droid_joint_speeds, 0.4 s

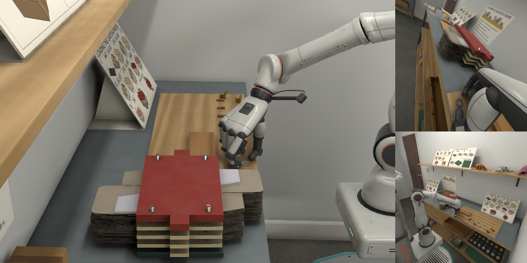R joints 22 -7 128 31 62 -113, 484 -21 6, 3 3 -100, 69 72 4, 22, tips 23 36 154, 24 97 156, 9 62 106, -14 57 94, -30 55 84. Torso joints 273. Base. Camera 622 1372 759, 0 -91 -42, -100 0 1

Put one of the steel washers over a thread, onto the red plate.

[0.00, 0.00, 0.00, 0.00, 0.00, 0.00, 0.90, 0.001, 0.011, -0.002, 0.004, -0.018, 0.001, 0.000, 0.000, 0.000, 0.000, 0.000, 0.000, 0.000, 0.000, 0.000, 0.000, 0.000, 0.000, 0.000]
